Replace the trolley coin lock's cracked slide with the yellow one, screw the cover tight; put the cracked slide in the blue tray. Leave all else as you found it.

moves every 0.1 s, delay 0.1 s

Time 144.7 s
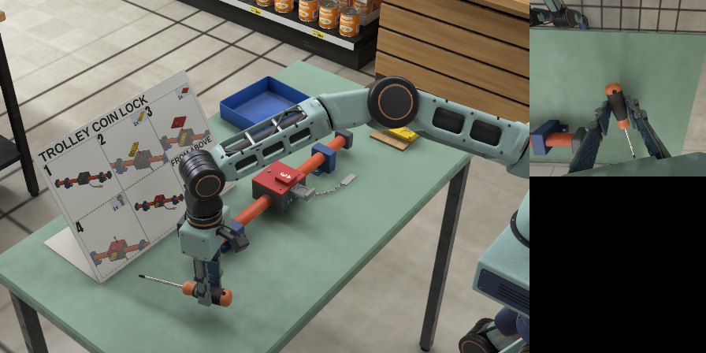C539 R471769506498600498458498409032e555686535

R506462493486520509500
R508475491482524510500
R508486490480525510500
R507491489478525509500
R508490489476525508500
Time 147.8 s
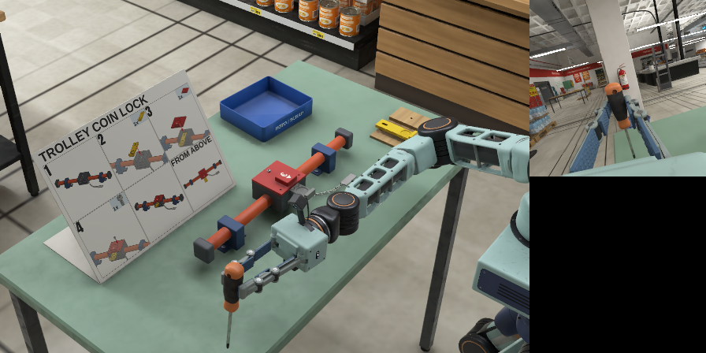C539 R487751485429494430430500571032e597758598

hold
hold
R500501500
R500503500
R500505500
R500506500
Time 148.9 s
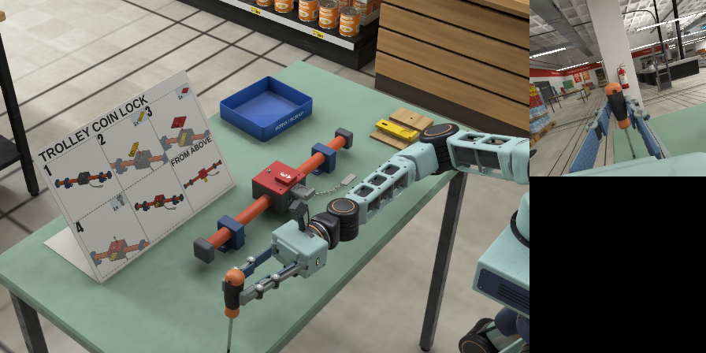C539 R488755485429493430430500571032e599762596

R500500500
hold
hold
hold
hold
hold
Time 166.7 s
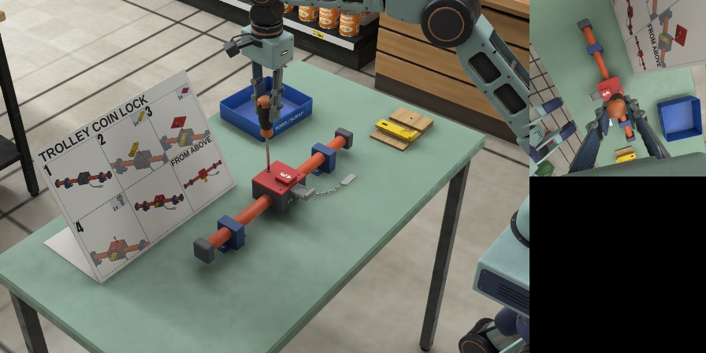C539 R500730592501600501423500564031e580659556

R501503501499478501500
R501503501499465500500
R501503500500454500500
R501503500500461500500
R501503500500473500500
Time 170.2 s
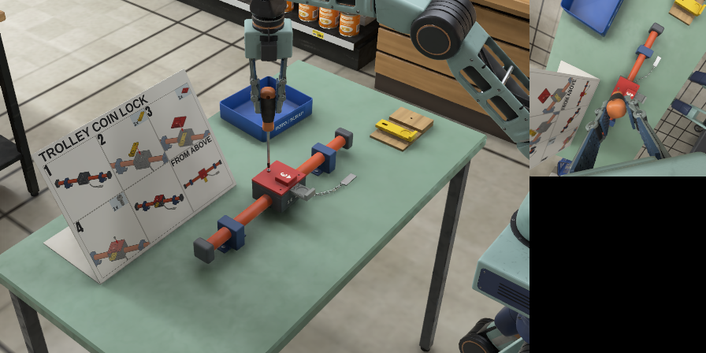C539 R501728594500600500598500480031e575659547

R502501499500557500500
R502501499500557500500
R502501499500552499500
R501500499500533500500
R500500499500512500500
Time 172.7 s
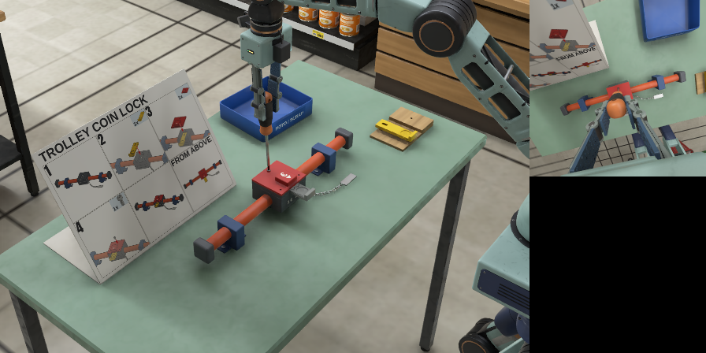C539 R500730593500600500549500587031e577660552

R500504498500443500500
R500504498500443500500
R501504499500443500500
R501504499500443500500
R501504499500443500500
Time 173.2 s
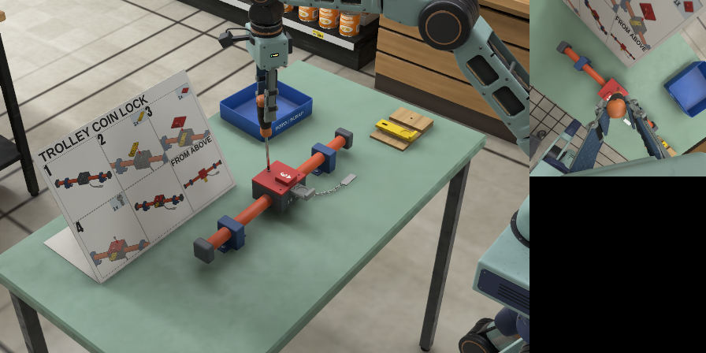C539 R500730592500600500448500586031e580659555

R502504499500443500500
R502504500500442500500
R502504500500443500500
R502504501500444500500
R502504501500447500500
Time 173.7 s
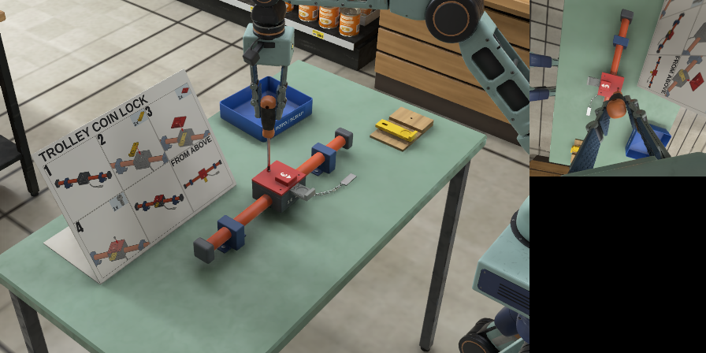C539 R502730592500600501401500488031e583658560

R501504501500466500500
hold
hold
R499504501500499500500
hold
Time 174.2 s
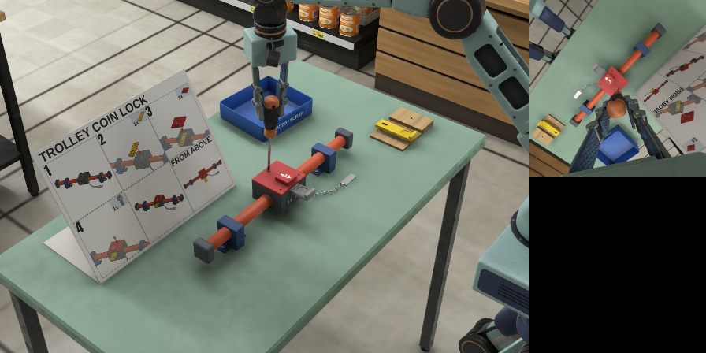C539 R502730592500600500405500469031e584658561

hold
R500498500
R500494500500504500500
R499493500500524500500
R498496500500545500500
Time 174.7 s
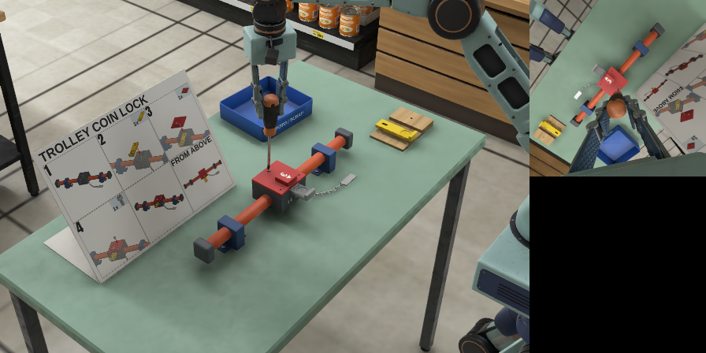C539 R501728592500600500400500492031e584658560

R497499500500554500500
R497500501500557500500
R498500501499557500500
R498500501499557500500
R499500502500556500500
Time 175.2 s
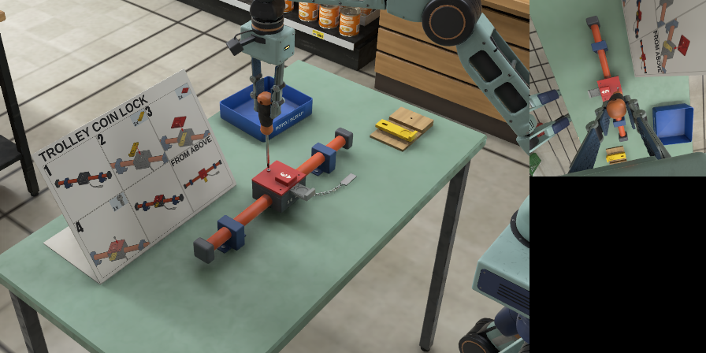C539 R500728593500600500436500577031e581659557

R499500501500556500500
R499500502500557500500
R500500503500557499500
R500500502499558499500
R500500502500557500500
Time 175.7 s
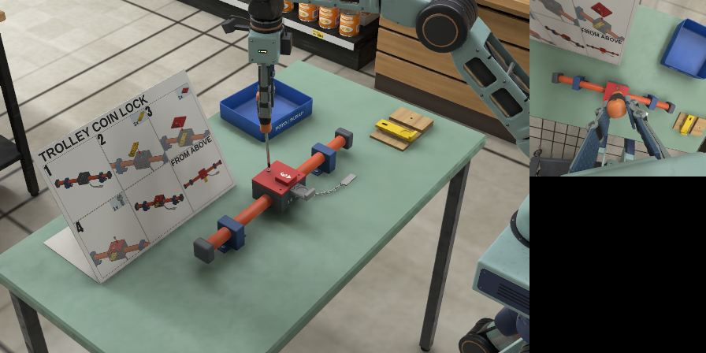C539 R500728594501600500537500593031e578660553

R501500502500556500500
R502499501500556500500
R502499501500557500500
R502500501500557500500
R502500500500557500500
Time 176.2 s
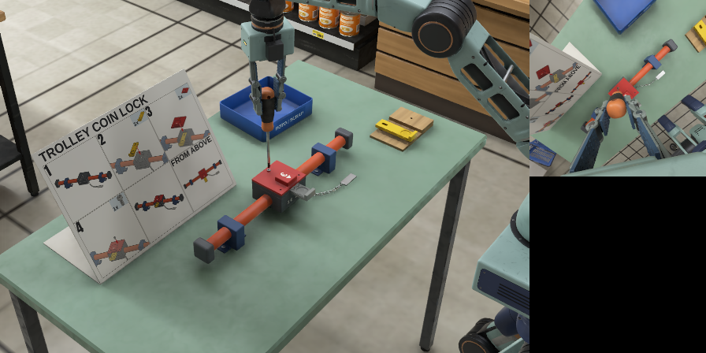C539 R501728594500600500600500501031e576660550

R503500500500557500500
R503500500500557500500
R502501499500557500500e495501488
R501501498500558500500
R501501498500553499500
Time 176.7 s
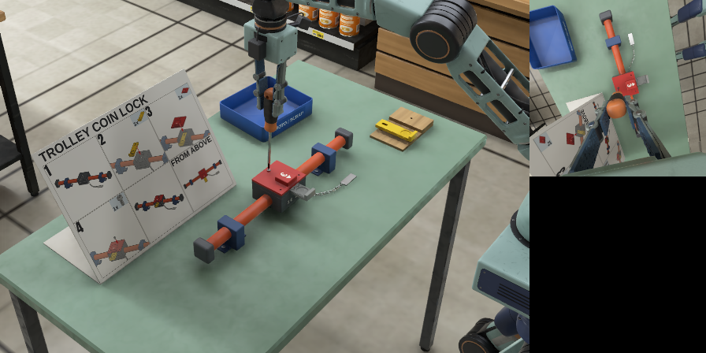C539 R502728594500600500558500419031e575660544

R501501500500533500500
R500501500500512500500
hold
hold
R501500499
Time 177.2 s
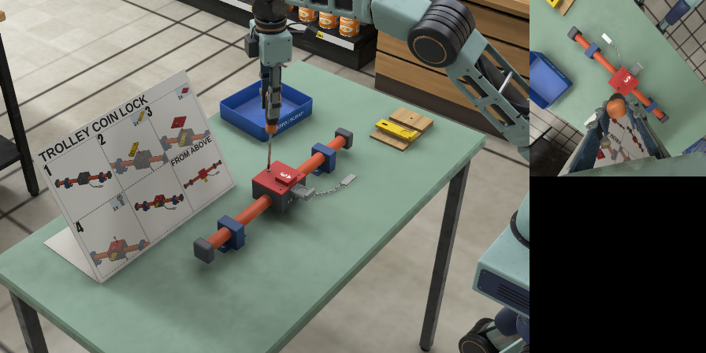C539 R502729594500600500531500405031e574660543

R501501499
R500503499
R500506500500499500500
R500505500500496500500
R500504500500489500500
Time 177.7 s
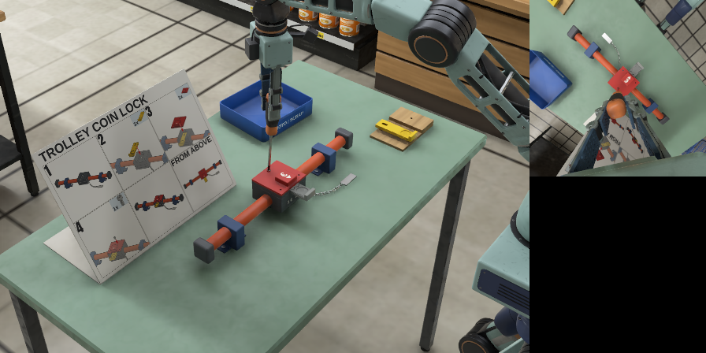C539 R502730593500600500534501406031e574660542

R499504501500471500500
R499504502499453500500
R498504502499444500500
R498504502500443500500
R497503501500443500500
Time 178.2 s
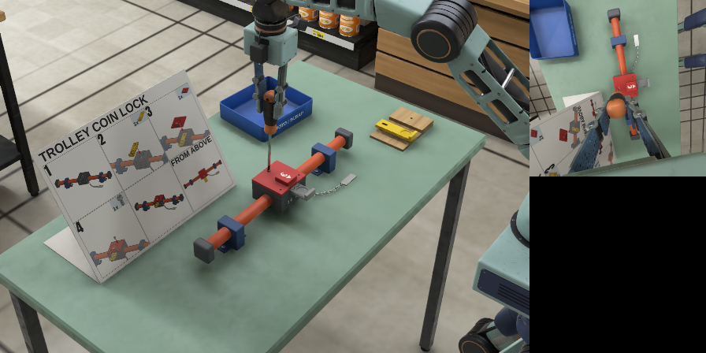C539 R502730594500600500591500459031e576659546

R497503501500443500500
R497503500500443500500
R498503499500443500500
R498503499500444500500
R498503499500443500500
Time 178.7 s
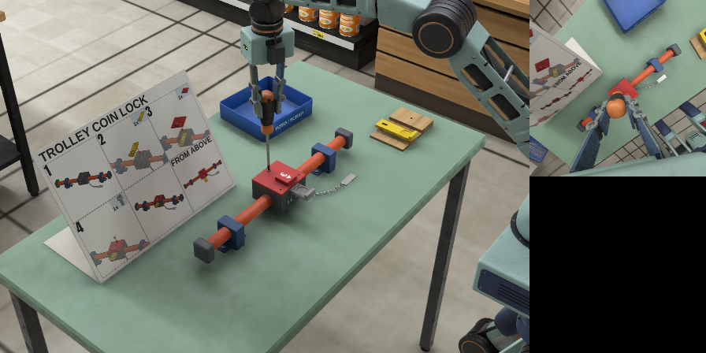C539 R500730594500600500574500567031e577660551

R498503499500443500500
R499503499500442500500
R500503498500443501500
R500503498500443501500
R500503498500444500500
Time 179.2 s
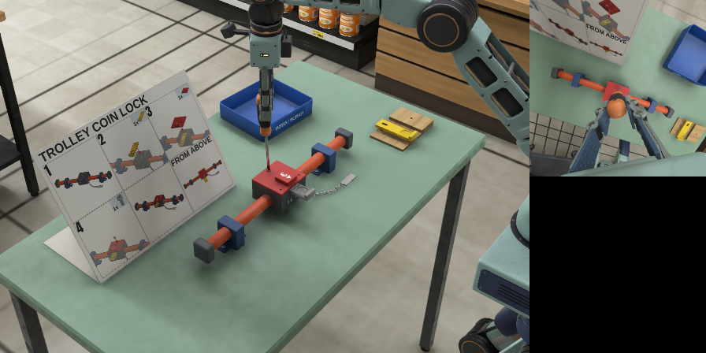C539 R500730592500600501478499597031e579659554

R500503499500444500500
R501503499500444500500
R502503499500443501500
R502503500500443501500
R502503500499443500500
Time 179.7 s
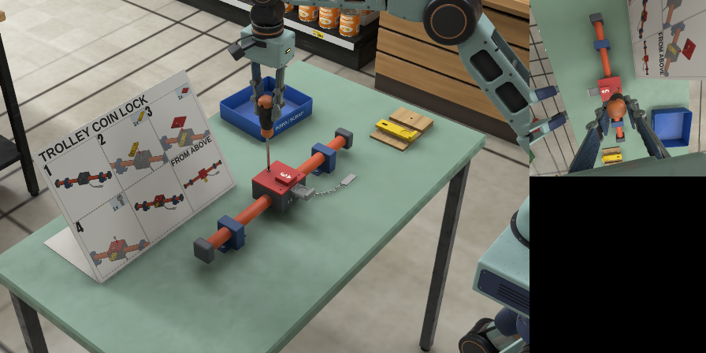C539 R501730592500600501404500530031e582658558

R502503501500442500500
R502503501500447500500
R501503501500467500500
R500503501499487500500
hold
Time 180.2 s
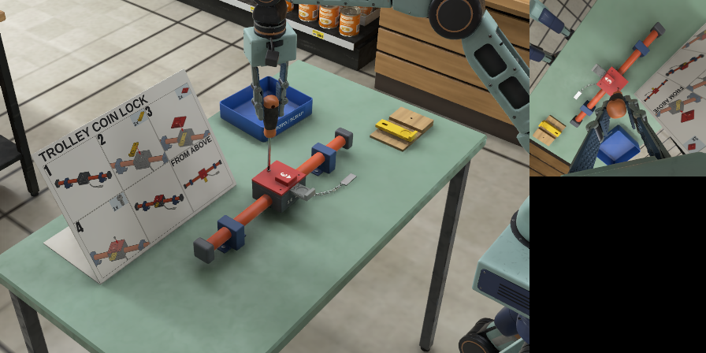C539 R502730592500600500405500469031e584659562

hold
R500498500
R499493500500504500500
R499492500500524500500
R499496500500545500500
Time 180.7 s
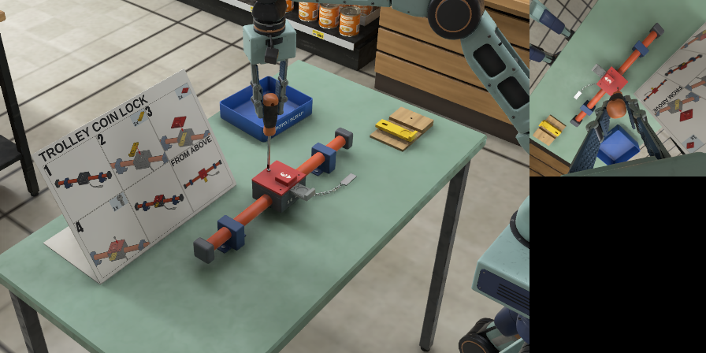C539 R501728592500600500400500493031e584659561

R498500501500554500500
R497500500500556500500
R498500500500557500500
R498500501500558499500
R498500502499557500500
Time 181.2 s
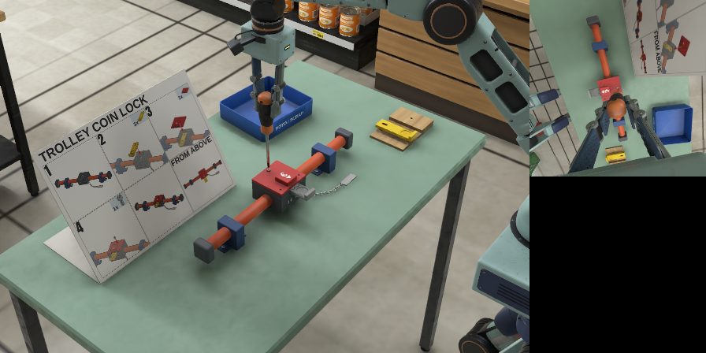C539 R500728592500600500445500583031e581659557

R499500502499556500500
R500499502500557500500
R500500502500557500500
R500500502500558500500
R501500502500557499500
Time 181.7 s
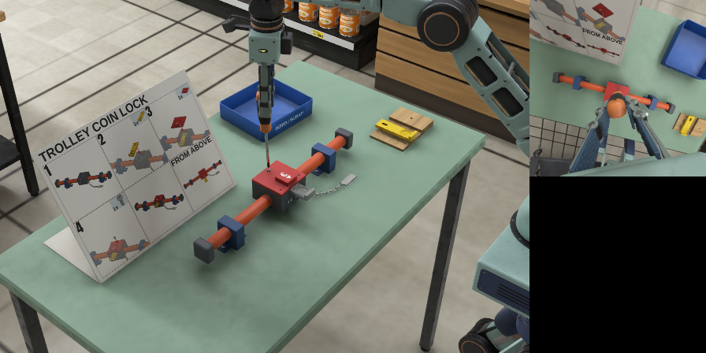C539 R500728593500600500537500593031e579659553

R501500502500557499500
R501500501500557500500
R502499501500557500500e497498490
R503499501500557500500
R502500500500557500500
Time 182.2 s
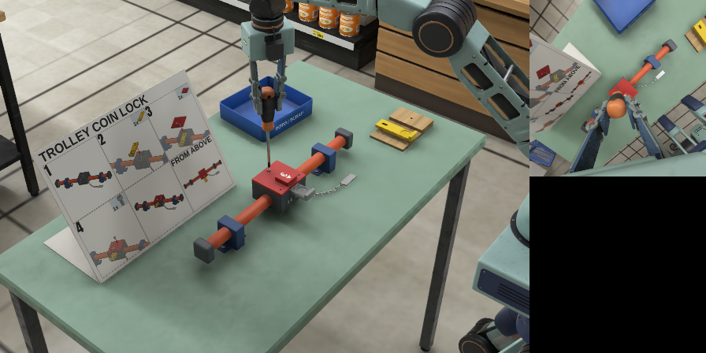C539 R501728594500600500600500502031e576659549

R502500500500557500500
R502500500500557500500
R502501499500557500500
R502502498500558500500
R501501498500554500500
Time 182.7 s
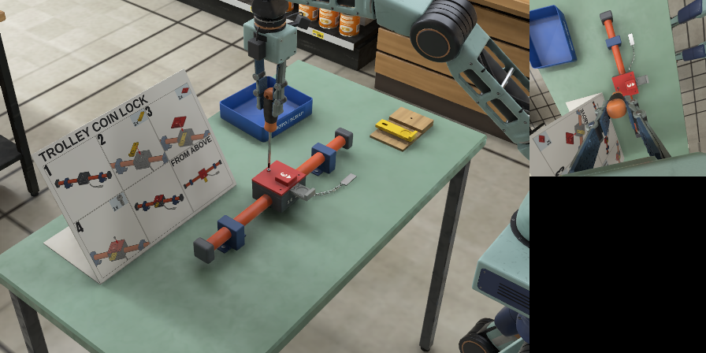C539 R502728594500600500550500413031e575659545

R501500499500533500500
hold
R500500500500502500500
hold
hold
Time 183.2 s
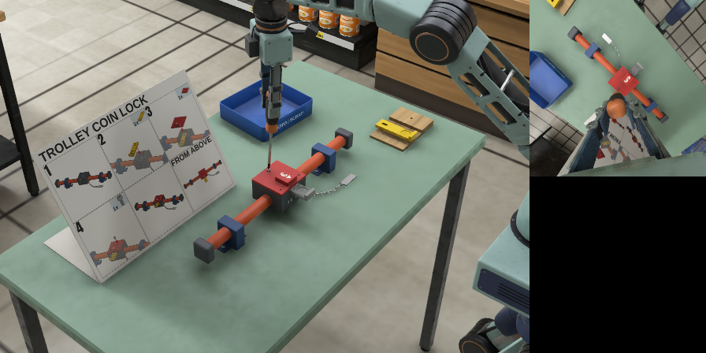C539 R502728593500600500531500405031e574659543

R500500499
R500501499
R500504499
R500506500500499500500
R500505500500496500500
R500503500499489500500
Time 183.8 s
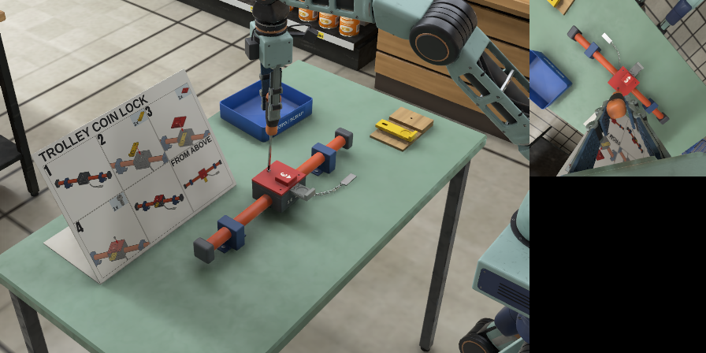C539 R502730593500600501534501406031e574659543

R499503501499471500500
R499503501499453500500
R498503501500445500500
R498503501500443500500
R498503501499442500500
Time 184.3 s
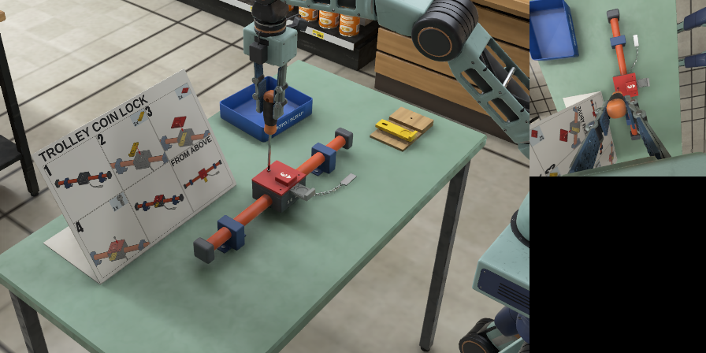C539 R501730594500600501591500459031e576659547

R498503501499443500500
R497503500500444500500
R497503500500444500500
R498503499500443500500
R498503499499443500500
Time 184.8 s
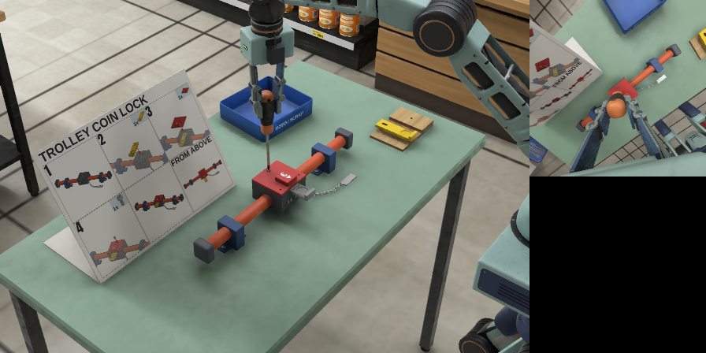C539 R500730594500600500581499559031e577660551

R498503499500443500500
R499503498500443500500
R500503498500442501500
R500503498499443501500
R500503499499443500500
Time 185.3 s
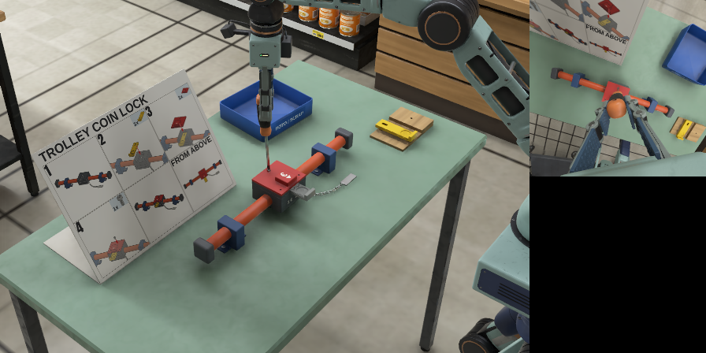C539 R500730592500600501489499599031e579659555

R500503498500442500500
R501503498500443501500e505498504
R502503499499443501500
R502503499499443500500
R502503499500443500500
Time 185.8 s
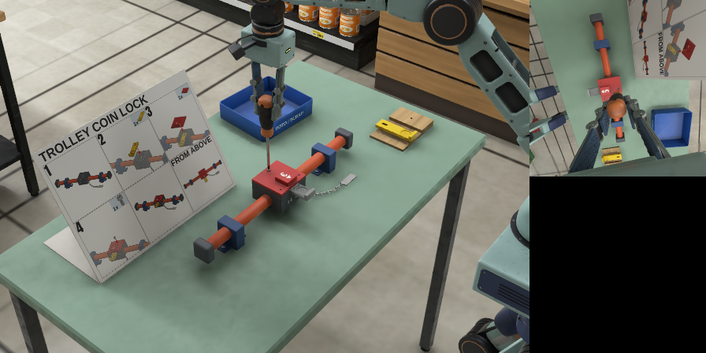C539 R501730592500600501404500529031e582659558

R502503500500442500500
R502503501499447500500
R501503501499467500500
R500503501499487500500
R500503500
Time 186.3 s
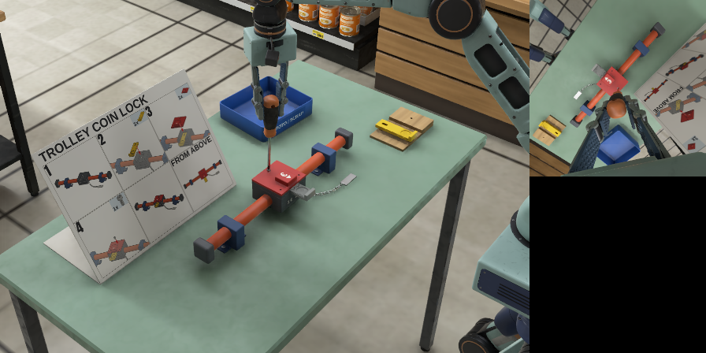C539 R502730592500600501405500469031e584659561

hold
R500502500
R500497500
R500493500499504500500
R499492500499524500500
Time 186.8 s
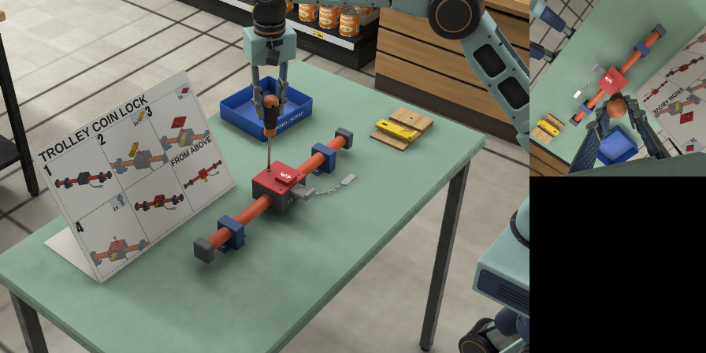C539 R501728592500600500405500470031e584659561

R498496501500545500500
R497500501500555500500
R497500501500557500500
R498500501500557500500
R499500501500557499500
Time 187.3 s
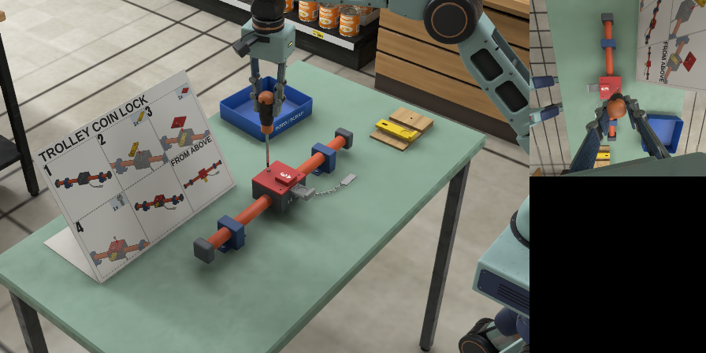C539 R500728592500600500421500561031e581659558

R499500501500558499500
R499500502500557500500
R499500502500557500500
R500499502500557500500
R500500502500557500500
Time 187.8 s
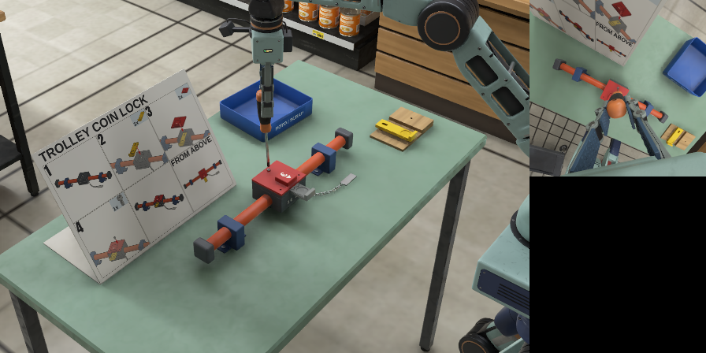C539 R500727593500600500516500599031e579660554

R501500502500557500500
R501500502499556500500
R502500501499557500500
R502500501500558500500
R502499501500557500500
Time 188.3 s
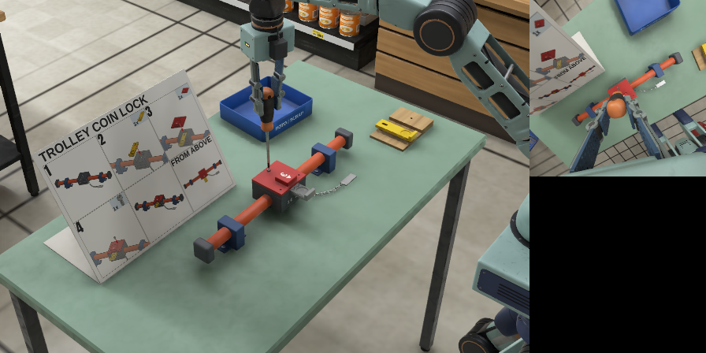C539 R501728594500600500594500533031e577660550

R502499500500557500500
R503500500500557499500
R502501499500557499500
R502501499500557500500
R502501498500556500500
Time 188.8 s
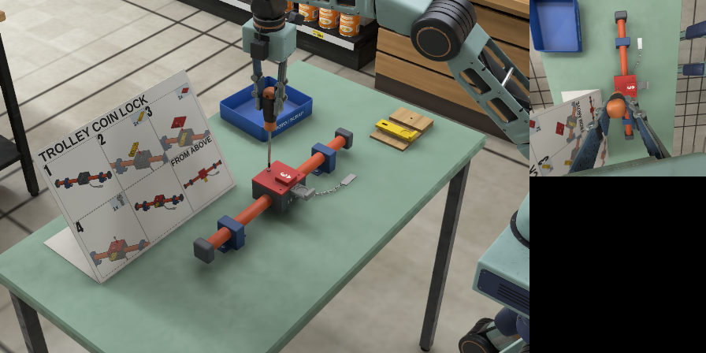C539 R502728594500600500567500426031e575660546

R501500498500553500500
R501501499500534500500
hold
hold
R499500500500500500500
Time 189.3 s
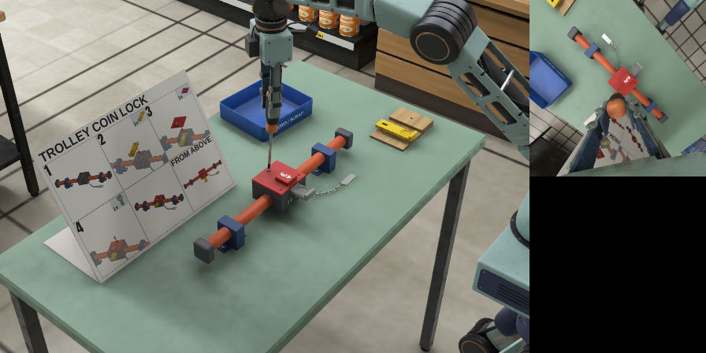C539 R502728593500600500532500405031e575659544

R499500500
hold
R500504500
R500508500
R500506500500496500500
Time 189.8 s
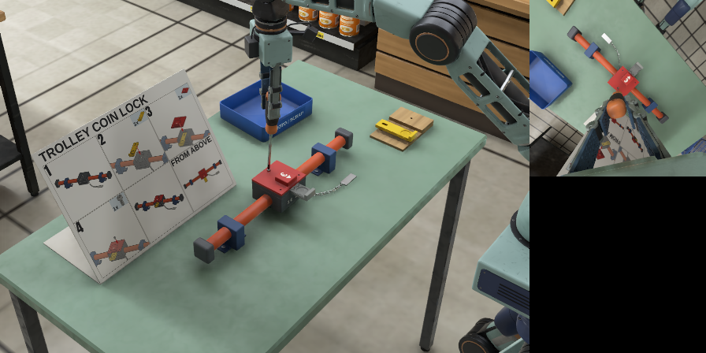C539 R502729593500600500532500405031e575660544

R500504500500488500500
R499504501500470500500
R498504502500453500500
R498504502500445500500
R498504502500444500500
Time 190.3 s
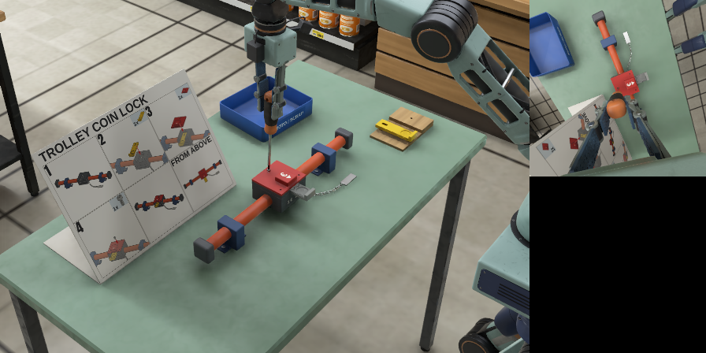C539 R502729594500600500581500441031e576659547

R498504501500443500500
R497504501500443500500
R497504501500443500500
R497504500500442500500
R498504500500443501500
